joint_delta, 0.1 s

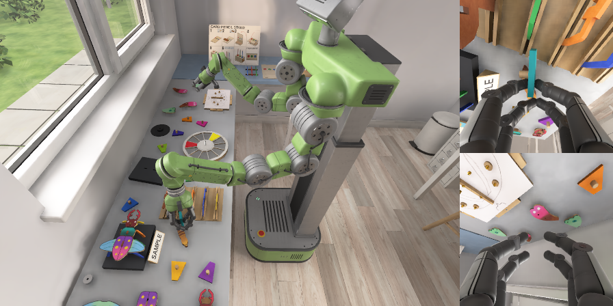R joints 27 -25 88 64 139 106 65, 531 -460 159, 50 -40 -77, 61 79 0, 24, tips 18 -20 146, 18 20 147, -18 20 147, -18 -20 147. L joints 13 1 68 46 99 152 114, 514 371 49, -9 26 -96, -95 -31 0, 3, tips 18 3 145, 18 -17 145, -18 -5 147, -18 6 146. Torso joints 569. Base. Camera 355 803 840, -1 -72 -70, -100 0 2

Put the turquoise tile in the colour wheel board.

R500499500501500500500500t500500500i500500500m500500500r500500500 L508448535557514484470497t500492496i500512496m500518491r500483492 B500500500
